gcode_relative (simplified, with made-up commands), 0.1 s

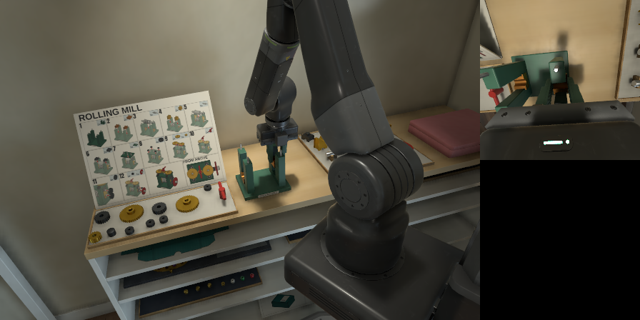R 420 -154 95, 12 -7 -99, -51 -86 0, 28. Camera -110 457 629, 63 -55 -55, -70 -71 -9

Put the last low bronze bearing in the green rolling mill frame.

G91 G1 X-0.1 Y-0.7 Z-9.4 A0.0 B0.0 C0.0 S0.0
